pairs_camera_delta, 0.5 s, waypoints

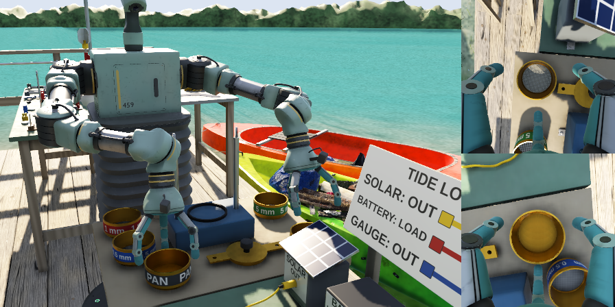R -145 225 967, 7 100 0, -95 6 32, 122, tips 0 -70 147, 60 34 146, -60 34 146. L 199 132 1080, 17 98 -3, -56 7 -82, 122, tips 0 70 147, 60 -35 147, -60 -34 147. Base. Camera 579, 0 -95 -31

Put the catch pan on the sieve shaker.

R: position x=+0 y=+25 z=+8 rotation rx=+0.7 ry=-0.1 rz=+0.3 grip=-35 thumb thumb_x=+0 thumb_y=+17 thumb_z=+0 index index_x=-26 index_y=-15 index_z=-1 middle middle_x=+26 middle_y=-15 middle_z=-1 | L: position x=+0 y=+0 z=+0 grip=+1 thumb thumb_x=+0 thumb_y=+0 thumb_z=+0 index index_x=+0 index_y=+0 index_z=+1 middle middle_x=+0 middle_y=-1 middle_z=+0 | base forward=+0 left=+0 turn_left=+0.0
